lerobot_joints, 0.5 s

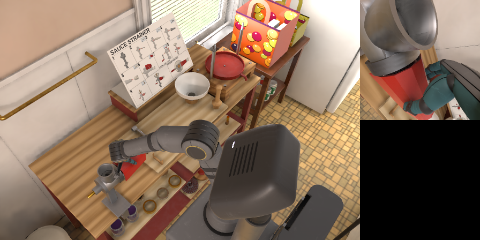R joints -16 18 8 112 -46 43 44, 466 80 184, -21 -42 -88, 97 2 -24, 52, tips 13 9 104, 17 75 105, 4 72 105. Torso joints 555. Base. Camera -102 424 1220, 42 -47 -78, -74 -67 1
{"j1.pos": -15.9, "j2.pos": 18.3, "j3.pos": 7.6, "j4.pos": 111.8, "j5.pos": -46.3, "j6.pos": 43.3, "j7.pos": 43.7, "grip.pos": 65, "thumb_x.pos": 12.7, "thumb_y.pos": 8.7, "thumb_z.pos": 104.3, "index_x.pos": 17.2, "index_y.pos": 74.8, "index_z.pos": 105.5, "middle_x.pos": 3.8, "middle_y.pos": 72.4, "middle_z.pos": 105.2, "t1.pos": 554.5, "forward.pos": 0.0, "left.pos": 0.0, "turn_left.pos": 0.0}

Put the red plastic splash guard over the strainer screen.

{"j1.pos": -16.4, "j2.pos": 19.4, "j3.pos": 7.1, "j4.pos": 112.3, "j5.pos": -47.6, "j6.pos": 42.0, "j7.pos": 45.5, "grip.pos": 70, "thumb_x.pos": 12.5, "thumb_y.pos": 6.2, "thumb_z.pos": 104.3, "index_x.pos": 17.3, "index_y.pos": 77.7, "index_z.pos": 105.4, "middle_x.pos": 3.7, "middle_y.pos": 75.0, "middle_z.pos": 105.3, "t1.pos": 554.5, "forward.pos": 0.1, "left.pos": 0.3, "turn_left.pos": 0.0}
